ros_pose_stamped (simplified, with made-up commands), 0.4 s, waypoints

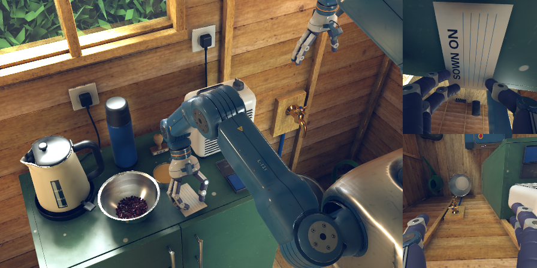R 664 -225 317, 1 0 -100, 0 100 0, 126, tips 0 -75 146, 12 74 147, -12 74 147. L 503 290 34, -48 2 -87, 6 -100 -6, 47, tips 0 33 145, 12 -39 147, -12 -23 145. Camera -207 606 1077, 64 -31 -70, -44 -90 0
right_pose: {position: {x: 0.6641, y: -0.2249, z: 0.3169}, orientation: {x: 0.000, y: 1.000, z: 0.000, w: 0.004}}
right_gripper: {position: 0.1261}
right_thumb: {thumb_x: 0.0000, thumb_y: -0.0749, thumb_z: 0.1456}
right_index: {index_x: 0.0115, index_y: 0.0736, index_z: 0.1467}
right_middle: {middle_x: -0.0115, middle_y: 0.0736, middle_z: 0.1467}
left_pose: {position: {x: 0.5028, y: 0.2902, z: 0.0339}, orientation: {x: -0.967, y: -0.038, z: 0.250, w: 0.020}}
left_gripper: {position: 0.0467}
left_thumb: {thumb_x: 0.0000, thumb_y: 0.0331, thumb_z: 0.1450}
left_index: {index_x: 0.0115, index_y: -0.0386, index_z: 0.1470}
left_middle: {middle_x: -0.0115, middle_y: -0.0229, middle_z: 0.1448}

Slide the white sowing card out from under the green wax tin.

right_pose: {position: {x: 0.6633, y: -0.2251, z: 0.3177}, orientation: {x: 0.000, y: 1.000, z: 0.000, w: 0.005}}
left_pose: {position: {x: 0.4743, y: 0.2879, z: 0.0343}, orientation: {x: -0.967, y: -0.038, z: 0.251, w: 0.020}}
left_gripper: {position: 0.0320}
left_thumb: {thumb_x: 0.0000, thumb_y: 0.0223, thumb_z: 0.1424}
left_index: {index_x: 0.0115, index_y: -0.0233, index_z: 0.1444}
left_middle: {middle_x: -0.0115, middle_y: -0.0225, middle_z: 0.1447}
